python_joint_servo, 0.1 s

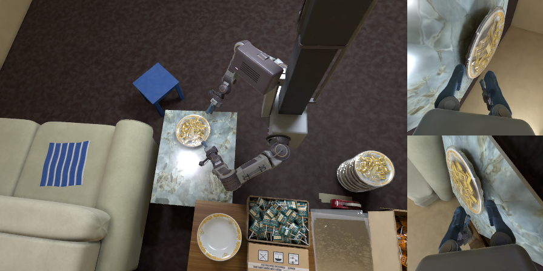R joints 97 42 31 105 -22 9 -3, 439 -121 482, 53 66 -53, -33 -41 -85, 36. L joints 99 38 26 105 -27 10 0, 440 118 482, 53 -66 -53, 34 -41 85, 36. Torso joints 108. Base. Camera 211 595 1987, 15 -34 -93, -99 -12 -12
right.servo_j([1.688, 0.733, 0.548, 1.837, -0.392, 0.154, -0.057])
right.gripper.move(0.036)
left.servo_j([1.727, 0.666, 0.454, 1.825, -0.469, 0.168, -0.004])
left.gripper.move(0.036)
torso.move(0.108)
base.move(0.000, 0.000, 0.000)

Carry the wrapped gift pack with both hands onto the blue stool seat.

right.servo_j([1.561, 0.629, 0.594, 1.680, -0.429, 0.150, -0.025])
left.servo_j([1.598, 0.582, 0.501, 1.664, -0.498, 0.153, 0.029])
